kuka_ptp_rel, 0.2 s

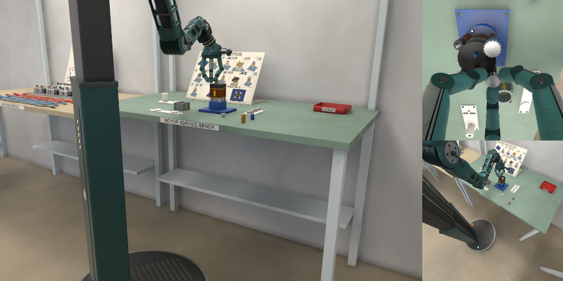R joints -45 24 89 -26 -82 -140, 453 305 1004, 0 1 -100, -100 -3 0, 20, tips 0 -17 152, 16 9 152, -17 10 152. Torso joints 826. Base. Camera -300 -1185 1166, 43 86 -26, 89 -45 0

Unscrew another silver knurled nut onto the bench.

PTP_REL {A1 -1.60, A2 4.82, A3 -8.45, A4 -9.25, A5 -11.38, A6 22.73}
GRIP(21.6)
SET_thumb({thumb_x 0.0, thumb_y -1.5, thumb_z -0.7})
SET_index({index_x 1.5, index_y 0.8, index_z -0.7})
